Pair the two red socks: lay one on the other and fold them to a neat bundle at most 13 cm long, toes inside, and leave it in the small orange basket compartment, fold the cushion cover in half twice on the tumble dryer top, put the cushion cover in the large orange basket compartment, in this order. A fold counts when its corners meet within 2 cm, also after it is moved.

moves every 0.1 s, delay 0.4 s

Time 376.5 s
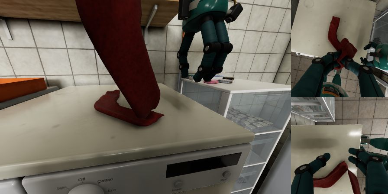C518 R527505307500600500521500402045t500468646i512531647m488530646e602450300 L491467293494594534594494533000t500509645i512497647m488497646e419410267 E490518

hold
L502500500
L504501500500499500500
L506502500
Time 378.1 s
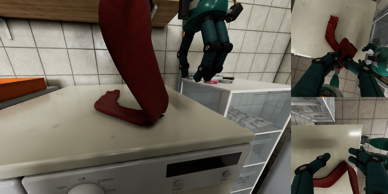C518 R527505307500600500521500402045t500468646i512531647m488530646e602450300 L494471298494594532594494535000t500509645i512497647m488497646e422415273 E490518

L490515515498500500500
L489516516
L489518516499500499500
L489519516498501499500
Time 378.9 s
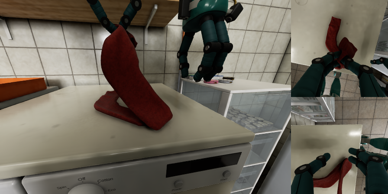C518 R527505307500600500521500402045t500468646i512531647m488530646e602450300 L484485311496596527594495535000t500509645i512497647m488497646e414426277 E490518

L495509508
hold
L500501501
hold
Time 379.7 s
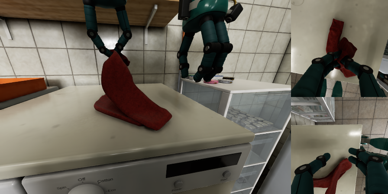C518 R527505307500600500521500402045t500468646i512531647m488530646e602450300 L479493318495597524594496534000t500509645i512497647m488497646e411431278 E490518

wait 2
L498499502
L495498504
L491497506
L489496508
L489497510
L489500510499501500500
L490506510
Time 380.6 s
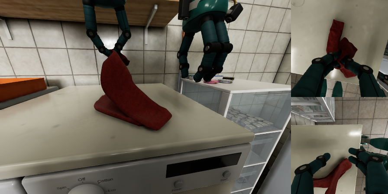C518 R527505307500600500521500402045t500468646i512531647m488530646e602450300 L478492319495597524594496534000t500509645i512497647m488497646e410432278 E490518

L491511511
L491513511
L492513510499501500500
L494511508
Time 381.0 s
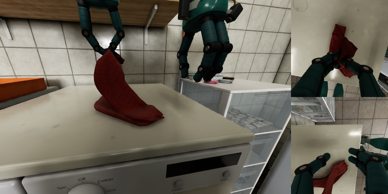C518 R527505307500600500521500402045t500468646i512531647m488530646e602450300 L473492324496597523594496534000t500509645i512497647m488497646e407433277 E490518

L496507505
L498503502
hold
hold
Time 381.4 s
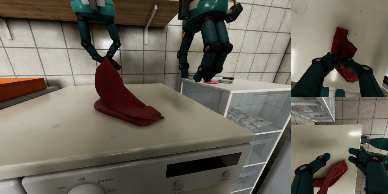C518 R527505307500600500521500402045t500468646i512531647m488530646e602450300 L469498328496597522594497533000t500509645i512497647m488497646e406437278 E490518

L500500500
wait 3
L502497496500499500500
L504493491500498499500
L507489486501496499500
L508487482501495499500e501486494
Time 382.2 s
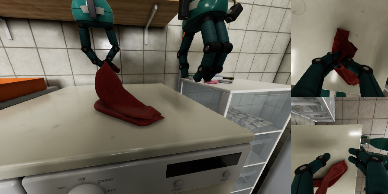C518 R527505307500600500521500402045t500468646i512531647m488530646e602450300 L468499329496597522594497533000t500509645i512497647m488497646e405437278 E490518

L506488480501494499500e499487493
L501490480501493499500
L496494480500492498500
L492497481500491498500
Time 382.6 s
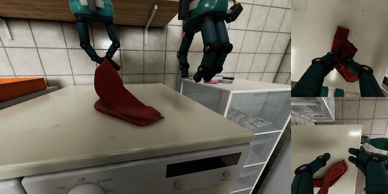C518 R527505307500600500521500402045t500468646i512531647m488530646e602450300 L471495324496597523593495537000t500509645i512497647m488497646e406434277 E490518

L490503486500492498500m500519489
L489507493499494498500
L487512500
L486515504499498500500
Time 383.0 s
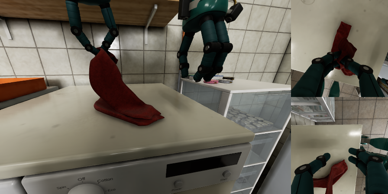C518 R527505307500600500521500402045t500468646i512531647m488530646e602450300 L470492316496597524588492547000t500509645i512497647m488497646e402431273 E490518

L486516506499498500500
L488515507
L491514510499502500500
L494514514499504500500
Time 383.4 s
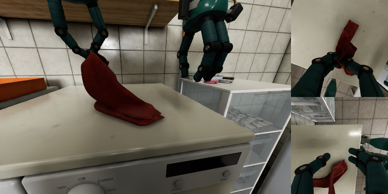C518 R527505307500600500521500402045t500468646i512531647m488530646e602450300 L465495313496597523584491553000t500509645i512497647m488497646e397433271 E490518

L497514516499506501500
L499513518499507501500e507506508
L499513518499506501500
L499512517499506501500
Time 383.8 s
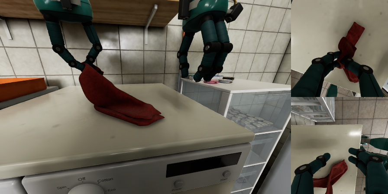C518 R527505307500600500521500402045t500468646i512531647m488530646e602450300 L460502317496598522585492553000t500509645i512497647m488497646e395438271 E490518

L499510513499505501500
L500507509499504501500
L500504505
hold
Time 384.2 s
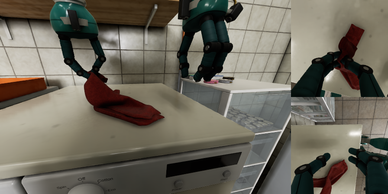C518 R527505307500600500521500402045t500468646i512531647m488530646e602450300 L460508325496598520589494545000t500509645i512497647m488497646e398441275 E490518

hold
hold
hold
L501499500
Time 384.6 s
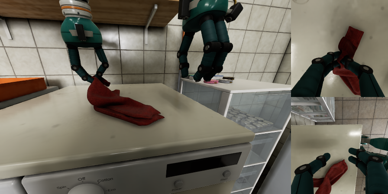C518 R527505307500600500521500402045t500468646i512531647m488530646e602450300 L459511328496598519591496541000t500509645i512497647m488497646e399442276 E490518

L503495497
L507490492501499500500
L511483487502498500500
L514479484502497499500
L516477483502497499500
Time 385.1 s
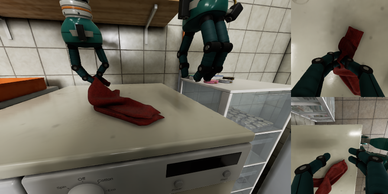C518 R527505307500600500521500402045t500468646i512531647m488530646e602450300 L460510328496598519591496541000t500509645i512497647m488497646e399442276 E490518

L516477483502497500500
L516477483502497500500
L516477483501497500500e509482497
L517478483501496499500
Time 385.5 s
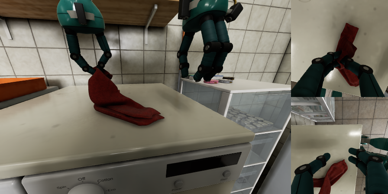C518 R527505307500600500521500402045t500468646i512531647m488530646e602450300 L466501321496597522590493544000t500509645i512497647m488497646e400437275 E490518

L518479483502495499500
L518480483502495499500
L518479483502495499500
L518479483502495499500
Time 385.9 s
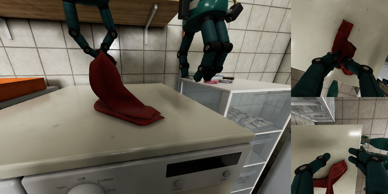C518 R527505307500600500521500402045t500468646i512531647m488530646e602450300 L473491314496597525587491548000t500509645i512497647m488497646e405430274 E490518

L517480484502495499500
L514483486501495499500
L512487488501496499500
L511490490501496499500
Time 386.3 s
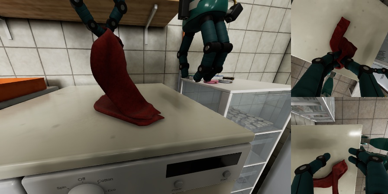C518 R527505307500600500521500402045t500468646i512531647m488530646e602450300 L481482306495596528583488555000t500509645i512497647m488497646e410423273 E490518

L508493491501497499500
L503497495500498499500
L498501500
L491506506
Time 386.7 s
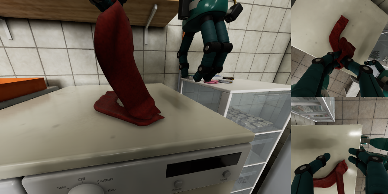C518 R527505307500600500521500402045t500468646i512531647m488530646e602450300 L487475301495595530579486560000t500509645i512497647m488497646e415418272 E490518

L486510510
L484511511499501500500e486507498
L484511511
L485512510500502501500
